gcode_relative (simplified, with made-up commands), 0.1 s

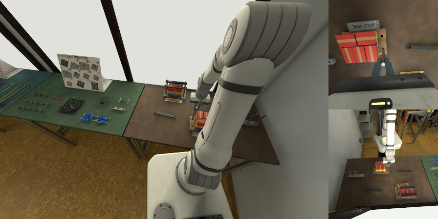R 436 -113 156, -1 0 -100, 26 96 -1, 11. Base. Camera -2 143 741, 61 -5 -79, -9 -100 0

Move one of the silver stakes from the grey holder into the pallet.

G91 G1 X-1.0 Y-0.9 Z-2.3 A0.0 B0.0 C0.0 S6.3
